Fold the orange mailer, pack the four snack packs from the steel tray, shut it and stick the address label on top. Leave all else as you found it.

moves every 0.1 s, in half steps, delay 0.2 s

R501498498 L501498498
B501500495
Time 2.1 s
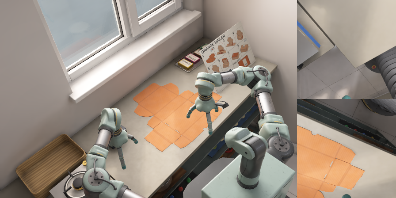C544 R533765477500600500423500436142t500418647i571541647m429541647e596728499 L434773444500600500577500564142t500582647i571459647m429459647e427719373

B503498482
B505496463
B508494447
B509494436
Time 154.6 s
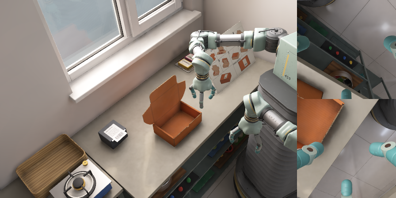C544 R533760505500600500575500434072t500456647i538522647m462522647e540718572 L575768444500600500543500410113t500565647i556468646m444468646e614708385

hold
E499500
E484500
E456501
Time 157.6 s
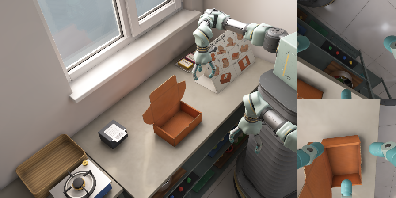C544 R539753548498600494512494401072t500456647i538522647m462522647e563711615 L575768444500600500543500410113t500565647i556468646m444468646e613708385

R514482600499548498500
R513484598499548498500
R515486599499546498500
R514486597499546498500
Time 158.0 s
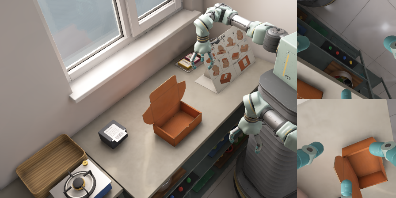C544 R541750565498600493483493402073t500455647i538522647m461522647e577711627 L575768444500600500543500410113t500565647i556468646m444468646e614708385

R514488597499546498500
R514490597499548498500
R514494597499548498500
R516494596499548498500
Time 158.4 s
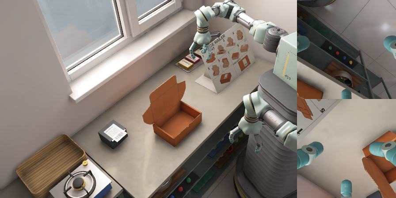C544 R543748582497600493456492411073t500455647i538522647m461522647e591713635 L575768444500600500543500410113t500565647i556468646m444468646e614708385

R515498594501546497500
R515500594501546497500
R515504594502548499500
R517508593502548499500e551508513
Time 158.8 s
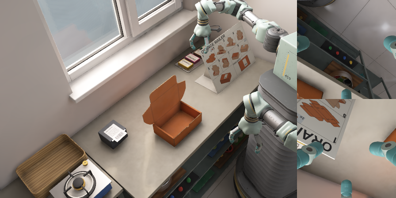C544 R545748600496600493432492427073t500455647i538522647m461522647e603713639 L575768444500600500543500410113t500565647i556468646m444468646e614708385

R518512591502548499500
R518516591502546499500
R519520588502548499500
R519524588502548499500e537512505 Le498504501
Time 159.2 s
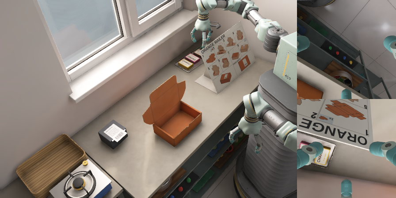C544 R548749616495600494414493450073t500455647i538522647m461522647e613714642 L575768444500600500543500410113t500565647i556468646m444468646e614708385

R520528587502548499500e529516502
R520530587502546499500
R521536584502546499500
R523540583503546501500
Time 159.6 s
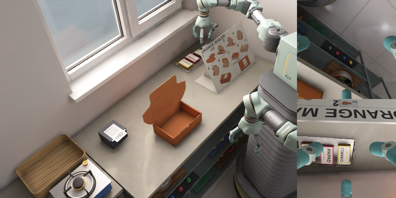C544 R551755634495600497402494480073t500455647i538522647m461522647e622716643 L575768444500600500543500410113t500565647i556468646m444468646e614708385

R522546582503548501500e521522500
R524550581503548501500e518528499
R524556578503548501500e515530499
R526562577503548501500e512534498
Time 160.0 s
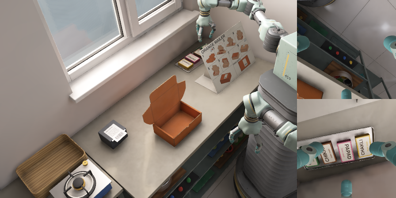C544 R554761647495600499400495505073t500455647i538522647m461522647e626718643 L575768444500600500543500410113t500565647i556468646m444468646e614708385

R525566575503546501500
R526570572503546501500t500499500i501501500m499501500
R528576571504546503500
R530582570504548503500i501501500e506536494
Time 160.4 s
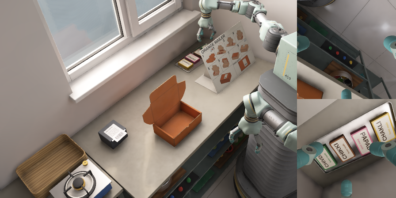C544 R558774663495600501407495536073t500455647i538522647m461522647e629725642 L575768444500600500543500410113t500565647i556468646m444468646e614708385

R531586570504548503500e499544494
R530590568502548504500e492544493
R531596565502548504500e488546491
R531594561504544503500e484542491
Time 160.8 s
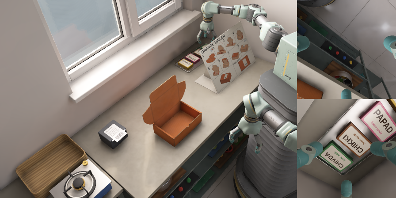C544 R562787674495600504419493559075t500454647i539523647m461523647e629730642 L575768444500600500543500410113t500565647i556468646m444468646e614708385

R522568540503530501500
R513532520
R504504503501504502500
hold
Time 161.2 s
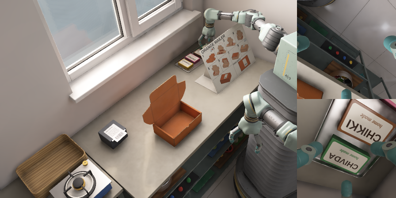C544 R567804685495600506438492578075t500454647i539523647m461523647e627737640 L575768444500600500543500410113t500565647i556468646m444468646e614708385

hold
hold
hold
R518522515
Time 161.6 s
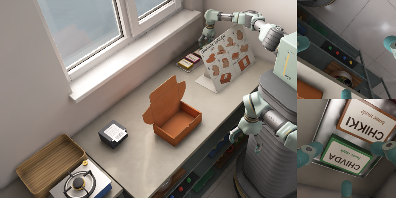C544 R567805685495600507439491579075t500454647i539523647m461523647e627738640 L575768444500600500543500410113t500565647i556468646m444468646e614708385

R530546529500498500500
R530562529
R515556515
R505540502
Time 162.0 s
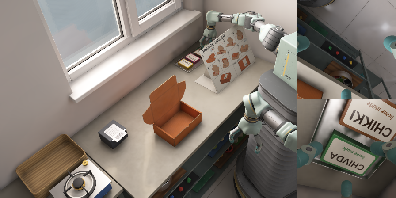C544 R570810688495600507439492579075t500454647i539523647m461523647e627739640 L575768444500600500543500410113t500565647i556468646m444468646e614708385

R503524496
R504516498
hold
hold
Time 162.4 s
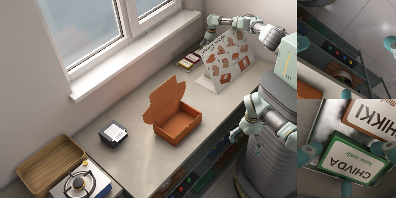C544 R571816689494600507438491578075t500454647i539523647m461523647e624743638 L576768444500600500543500410113t500565647i556468646m444468646e613708385

Rt500504500i496498500m504498500
Rt500508500i494496500m506496500
Rt500504499i495497499m505497499
Rt500508499i490494498m510494498
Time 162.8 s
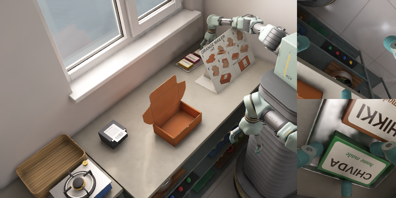C544 R571816689494600507438491578072t500457647i538522647m462522647e624743638 L576768444500600500543500409113t500565647i556468646m444468646e613708385

R503504501t500511497i485492496m515492496
hold
hold
hold
R503504501
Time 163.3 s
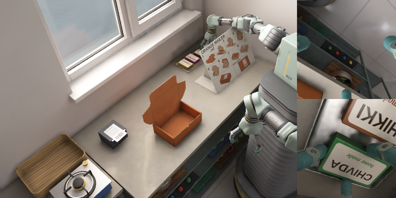C544 R571816689495600507438491578062t500462646i535519646m466519646e624743638 L576768444500600500543500410113t500565647i556468646m444468646e613708385

R503494501
R503480501
R503468501
R504460503
R504468500
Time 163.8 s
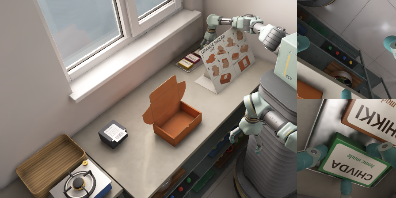C544 R571814689495600507438491578062t500463646i534519646m466519646e625742639 L575768444500600500543500410113t500565647i556468646m444468646e613708385

R504478498i486494496m514494496
R504488495
hold
hold
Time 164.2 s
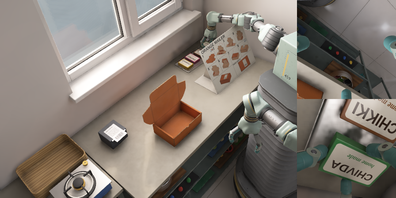C544 R571810689495600507438492578061t500463646i534519646m466519646e627740640 L575768444500600500543500410113t500565647i556468646m444468646e614708385

R475472475499500498500t500507499i485494497m515495497e486490503
R447446449495500496500e473474505
R424422428494498494500e463458507
R424418421493500492500e454452507
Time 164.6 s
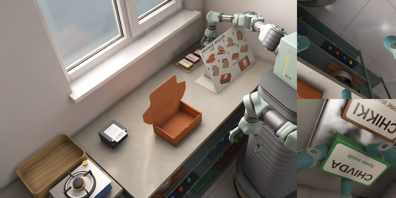C544 R571809689495600506438492578061t500463646i534519646m466519646e627739640 L575768444500600500543500410113t500565647i556468646m444468646e614708385

R426416420493500492500e446454505
R430418418493500492500
R430420415492498493500
R434420413492498493500
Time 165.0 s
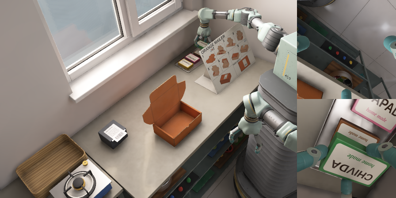C544 R557796676499600503438497578061t500463646i534519646m466519646e620732641 L575768444500600500543500410113t500565647i556468646m444468646e614708385

R438420408492498493500i484495496m515495496
R442422406494498494500
R446424402494498494500e440474487
R449424398493498495500
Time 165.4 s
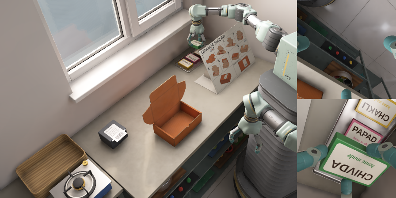C544 R545782661503600499437503578061t500463646i534520646m466519646e611723641 L575768444500600500543500410113t500565647i556468646m444468646e614708385

R454424395493500495500
R459428392493500495500
R466432389494498494500
R470436384494498494500
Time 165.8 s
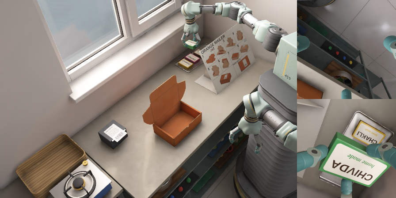C544 R535769643507600495437508577061t500463646i534520646m466520646e601718639 L575768444500600500543500410113t500565647i556468646m444468646e614708385

R476440381494498494500
R481444378494498494500
R486448375495498496500
R492454372495498496500
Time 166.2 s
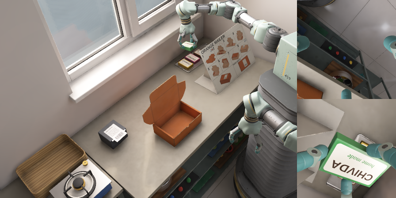C544 R529759623510599492436513576061t500463646i534520646m466520646e592714635 L575768444500600500543500410113t500565647i556468646m444468646e614708385

R495462370
R499468368496498497500t500506499m516496496
R502478367
R506484365498498501500
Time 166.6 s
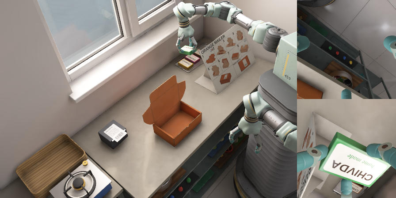C544 R527750598513599490436516575061t500463646i534520646m466520646e581712629 L575768444500600500543500410113t500565647i556468646m444468646e614708385

R506496366e444484456
R506504366499498503500
R503514368500498504500
R499524368501496506500
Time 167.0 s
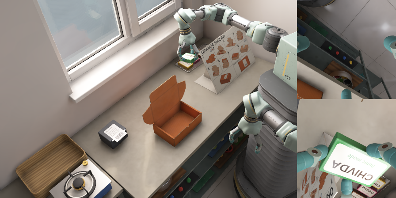C544 R527749575513599490435517574061t500463646i534520646m466520646e571709622 L575768444500600500543500410113t500565647i556468646m444468646e614708385

R492536372503498505500
R486546375504498507500t500505499i484496496
R476554381507498508500
R468560388508496510500
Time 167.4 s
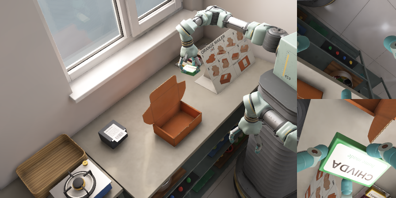C544 R526753555511599491433514573061t500463646i534520646m466520646e563709614 L575768444500600500543500410113t500565647i556468646m444468646e614708385

R457566396508496510500
R450572404508498510500
R438576413507498512500
R432578421508498511500
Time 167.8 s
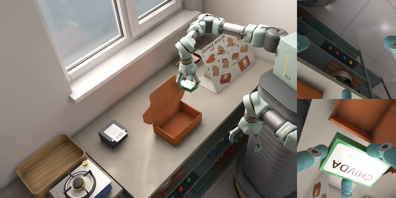C544 R520763535507600496431508572061t500463646i534520646m466520646e551711599 L575768444500600500543500410113t500565647i556468646m444468646e613708385

R425578430508498511500
R419578435508498511500
R414576442509498513500e477560392
R414578451509498513500
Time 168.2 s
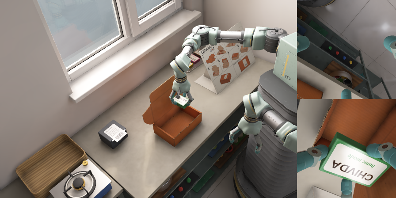C544 R508778520501600501430500572061t500463646i534520646m466520646e543718581 L575768444500600500543500410113t500565647i556468646m444468646e613708385

R440592469m516496496
R470610487
R493624499
R502622504
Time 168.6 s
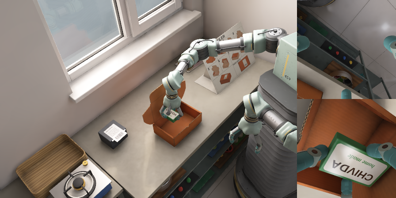C544 R494792511495600506430492571061t500463646i534520646m466520646e539728564 L575768444500600500543500410113t500565647i556468646m444468646e613708385

R503594505t500504499
R504560503t500503499i488497497m512497497
R501528502t500501499i496499499m504499499
Rt500499500i501500500m499500500
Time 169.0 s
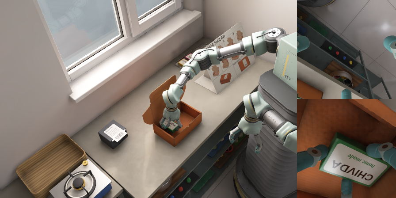C544 R493814511495600506430492571061t500463646i534520646m466520646e542740559 L575768444500600500543500410113t500565647i556468646m444468646e613708385

R503504501t500498500i502501500m499501500
Rt500496500i503502500m498502500
Rt500495500i503503500m497502500
Rt500493500i505503500m494504500
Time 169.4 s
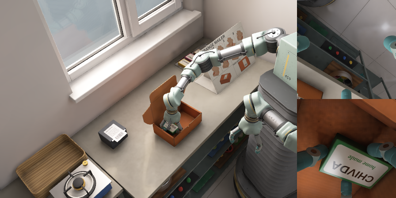C544 R493817511494600506430491571065t500462646i536520646m464520646e542743558 L576768444500600500543500410113t500565647i556468646m444468646e613708385

Ri503502500m496502500
hold
hold
hold
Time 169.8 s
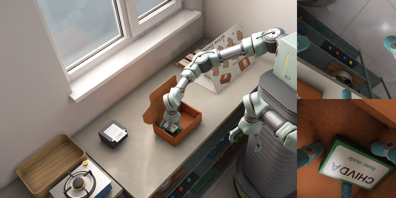C544 R492818511494600506430492571077t500455646i540523646m459524646e542743558 L575768444500600500543500410113t500565647i556468646m444468646e613708385

hold
R503466501
R504436500t500500501i499499500m501499500
R502410499
R504404500
R503404501
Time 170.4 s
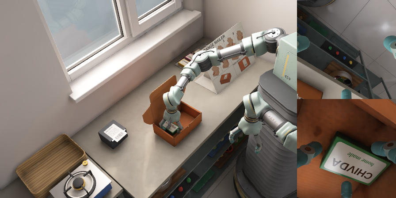C544 R492812511494600506430492571077t500454646i540523646m459523646e541739561 L575768444500600500543500410113t500565647i556468646m444468646e613708385

R506404503
R531410524499500503500
R559414545500500504500
R580420568498502505500
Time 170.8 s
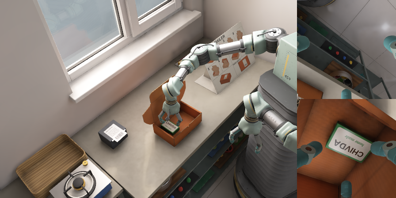C544 R493798511494600506430491571076t500454647i540523646m460523646e540732563 L575768444500600500543500410113t500565647i556468646m444468646e613708385

R585422576498502505500
R584426582498502505500
R582428583498500505500
R578430587498500505500
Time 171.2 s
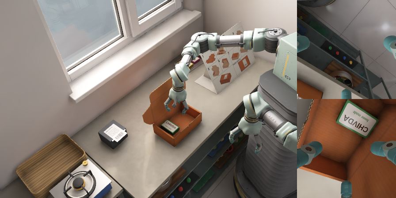C544 R503783520490599505431489571076t500454647i540523646m460523646e542723580 L575768444500600500543500410113t500565647i556468646m444468646e613708385

R573434592498500505500
R567440600
R559446607500502504500
R547456615500502504500
